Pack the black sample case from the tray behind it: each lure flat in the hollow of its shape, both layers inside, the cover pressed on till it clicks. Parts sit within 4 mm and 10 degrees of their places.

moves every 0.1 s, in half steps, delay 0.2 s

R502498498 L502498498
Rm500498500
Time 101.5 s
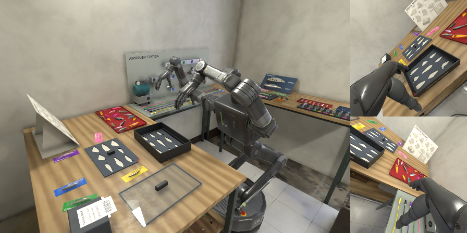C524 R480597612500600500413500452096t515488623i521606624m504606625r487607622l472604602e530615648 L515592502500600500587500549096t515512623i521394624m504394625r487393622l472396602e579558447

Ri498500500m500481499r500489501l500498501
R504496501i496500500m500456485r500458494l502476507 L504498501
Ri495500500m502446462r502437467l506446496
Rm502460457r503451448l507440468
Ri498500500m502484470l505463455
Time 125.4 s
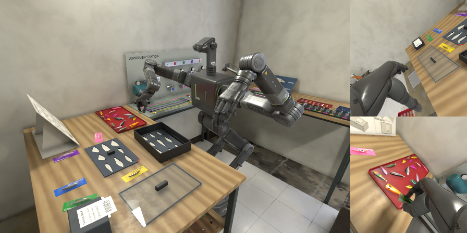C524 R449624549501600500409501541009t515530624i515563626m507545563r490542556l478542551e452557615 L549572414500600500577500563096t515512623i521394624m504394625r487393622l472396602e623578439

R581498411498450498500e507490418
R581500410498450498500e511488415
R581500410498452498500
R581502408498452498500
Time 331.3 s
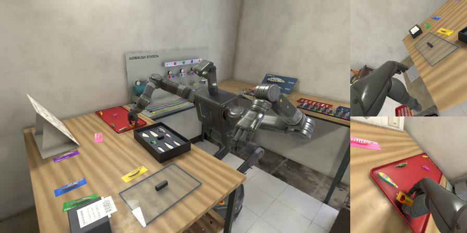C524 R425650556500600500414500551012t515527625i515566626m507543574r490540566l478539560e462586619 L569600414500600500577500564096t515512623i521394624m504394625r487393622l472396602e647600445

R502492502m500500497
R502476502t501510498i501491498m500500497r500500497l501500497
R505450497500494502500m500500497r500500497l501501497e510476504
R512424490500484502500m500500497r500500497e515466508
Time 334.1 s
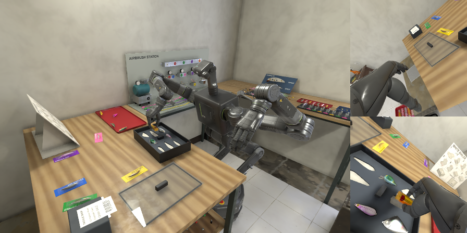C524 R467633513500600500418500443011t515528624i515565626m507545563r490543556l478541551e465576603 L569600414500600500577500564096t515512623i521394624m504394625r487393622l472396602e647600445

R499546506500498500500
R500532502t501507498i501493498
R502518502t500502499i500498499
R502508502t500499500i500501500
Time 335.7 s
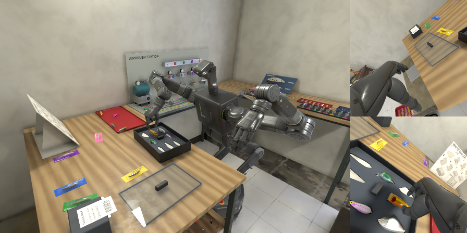C524 R462631519500600500417500444018t515523624i515570626m507543568r490542559l478540553e465577613 L569601414500600500577500564096t515512623i521394624m504394625r487393622l472396602e647600445

R408492597500522500500r500500502l500500502
R408496597500526500500m500500502r500500502l501499502
R408498597500528500500l501499502
R410500597500528500500r500499501l501500502e515524557
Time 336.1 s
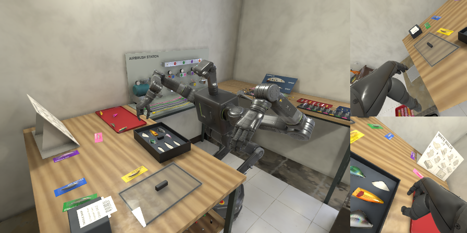C524 R441627540500600499410500457022t515522624i515573626m507543573r490541564l478539558e467582630 L569601414500600500577500564096t515512623i521394624m504394625r487393622l472396602e647600445

R410500597502530500500r500499501e516520551
R408498597500530500500e516518543
R410502595500530500500
R410506597500530500500
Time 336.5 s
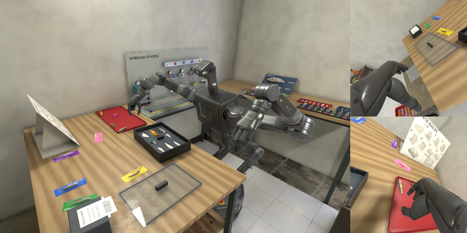C524 R426627556500600500403500474022t515521624i515573626m506543574r490540566l479539560e470586641 L569600414500600500577500564096t515512623i521394624m504394625r487393622l472396602e647600445

R410512597502530500500
R410518595502528502500e505516517
R410524593500526502500e504512513
R412530593500524502500
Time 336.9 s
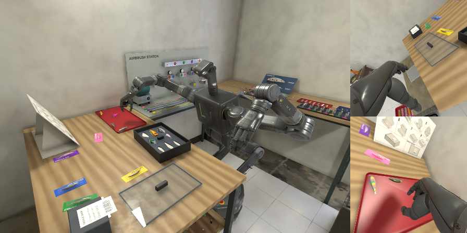C524 R407629575501600500400501494022t515521624i515573626m506543574r490540566l479539560e472591646 L568600414500600500577500564096t515512623i521394624m504394625r487393622l472396602e647600445

R415536590500522500500
R422538583502518500500
R436534569500514502500
R458522546500508502500
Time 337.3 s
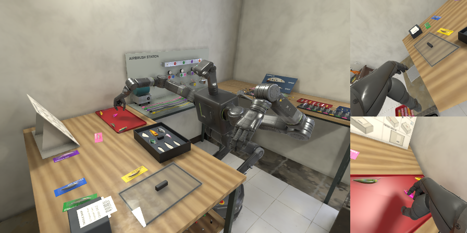C524 R390636594501600499401501510022t515521624i515573626m506543574r490540566l479539560e471594646 L568600415500600500577500564096t515512623i521394624m504394625r487393622l472396602e647600445

R480508521500504502500
hold
hold
hold
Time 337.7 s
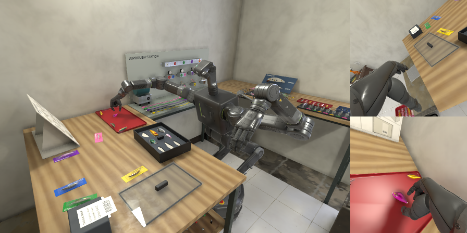C524 R382640602501600499401501515022t515521624i515573626m506543574r490540566l479539560e470596646 L568600415500600500577500564096t515512623i521394624m504394625r487393622l472396602e647600445

R502498500
hold
hold
R504498501
hold
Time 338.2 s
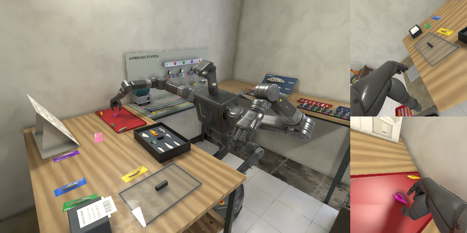C524 R382640602500600499401501515022t515521624i515573626m506543574r490540566l479539560e470596646 L568600415500600500577500564096t515512623i521394624m504394625r487393622l472396602e647600445

R502498500
hold
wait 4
R487508492500502500500
R476522484502504502500
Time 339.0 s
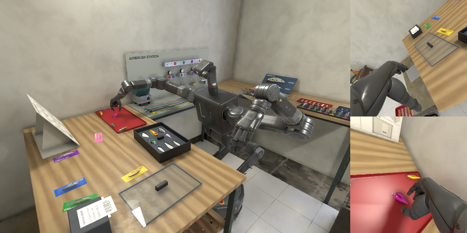C524 R382640602500600499401501515022t515521624i515573626m506543574r490540566l479539560e470596646 L568600415500600500577500564096t515512623i521394624m504394625r487393622l472396602e647600445

R476534484502504502500e482500471
R485538492500504500500
R494530497
R500522500t500503500i500496500
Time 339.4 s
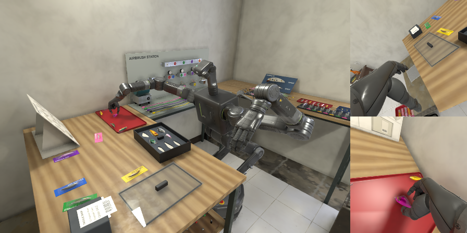C524 R378646599500600500402500518022t515521624i515573626m506543574r490540566l479539560e467597641 L568600414500600500577500564096t515512623i521394624m504394625r487393622l472396602e647600445

R502512500t500505500i500494500
R502508502t500505500i500494500
Rt500504500i500494500
Rt500500499i500498500
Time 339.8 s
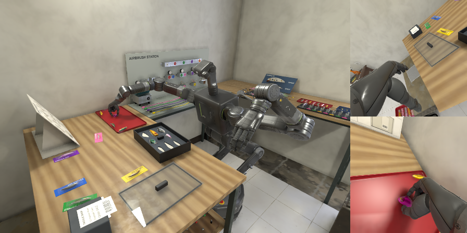C524 R378650599500600500402500518016t515525624i515568626m506543574r490540566l479539560e467598641 L568600415500600500577500564096t515512623i521394624m504394625r487393622l472396602e647600445

Rt501504499i501494498m500501499l500500499
Rt501509498i502490497m500500497r500500497l500500497
Rm500500497l501500497
R502498500i501492498m500500497r500500497
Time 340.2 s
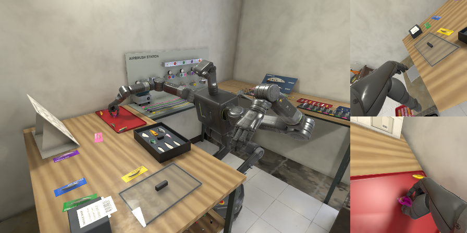C524 R378650599500600500402500518014t515526624i516566625m506543572r490540564l479539558e467598641 L568600414500600500577500564096t515512623i521394624m504394625r487393622l472396602e647600445

R502494500m500500497r500500497l501501497
R502490500m500500497
R502484500m500500497r500500497l500500498
R502484500m500500497r500501497l500500498
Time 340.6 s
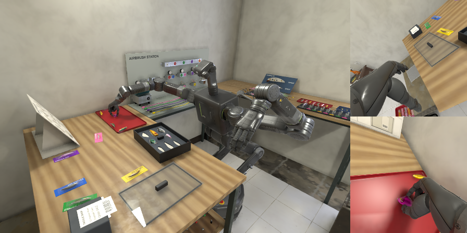C524 R378650599500600500402500518014t515526624i516566625m506543569r490540561l479540555e467598641 L568600414500600500577500564096t515512623i521394624m504394625r487393622l472396602e647600445

hold
R500494502m500500497r500501498l500501498
hold
hold
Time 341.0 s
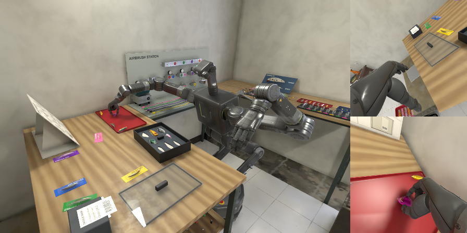C524 R378648599500600500402500518014t515526624i516566625m506543565r490541558l479540553e467597640 L568600415500600500577500564096t515512623i521394624m504394625r487393622l472396602e647600445

R502480500m500501499r499501499l500501499
R504460499
R509428491500498502500
R519406481500494500500m500501499r500501499e507462493
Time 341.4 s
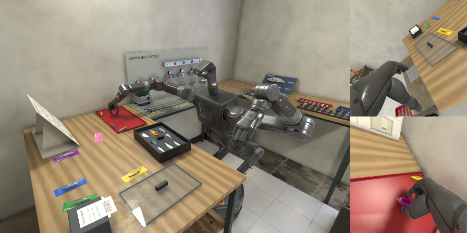C524 R378643598500600500402500518015t515526624i516566625m506544563r490542557l478541551e467596640 L568600415500600500577500564096t515512623i521394624m504394625r487393622l472396602e647600445

R537402457502488500500
R556414438502484500500
R569440420500480500500
R576462413500478500500
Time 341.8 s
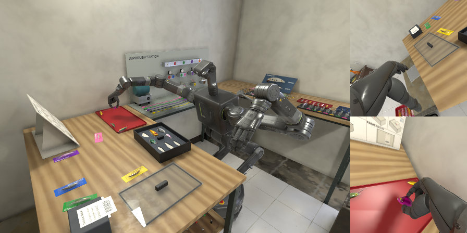C524 R386625589499600501400499510015t515526624i516566625m506545563r490542556l478542551e469589640 L569600415500600500577500564096t515512623i521394624m504394625r487393622l472396602e647600445

R579482407500476498500e503482492
R581492408500476498500e500484488
R583498408500474498500e498486486
R584498406498472500500e495486479
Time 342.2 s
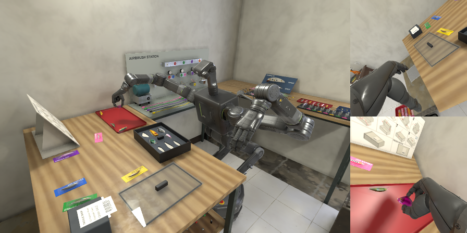C524 R402622570500600501400500493015t515526624i516566625m506545563r490542556l478542551e469586638 L568600414500600500577500564096t515512623i521394624m504394625r487393622l472396602e647600445

R582498406498472500500e494484473
R582500406498472500500e493484468
R581502408500472498500
R582504406500472498500
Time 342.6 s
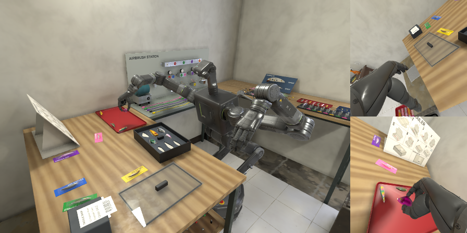C524 R418622551499600500403499474015t515526624i516566625m506545563r490542556l478542551e468583633 L568600414500600500577500564096t515512623i521394624m504394625r487393622l472396602e647600445

R581508408500474500500
R581514408500474500500e491482444
R581518408498476500500e492482438
R581522408498476500500e491488430
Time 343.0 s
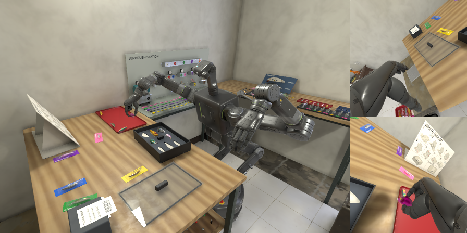C524 R434625532499600501410500457015t515526624i516566625m506545563r490542556l478542551e466580623 L568600414500600500577500564096t515512623i521394624m504394625r487393622l472396602e647600445

R579528409498480500500e491494428
R574530415500482500500e494496424
R564528429500486500500e497498431
R549522447500490500500e499500445
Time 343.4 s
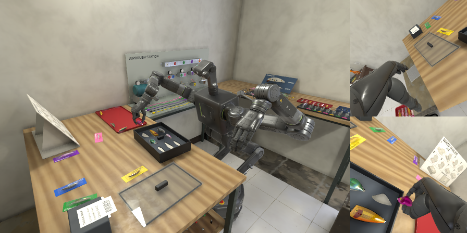C524 R447630515499600501416500446015t515526624i516566625m506545563r490542556l478542551e464578608 L569600414500600500577500564096t515512623i521394624m504394625r487393622l472396602e647600445

R526510474
hold
hold
hold
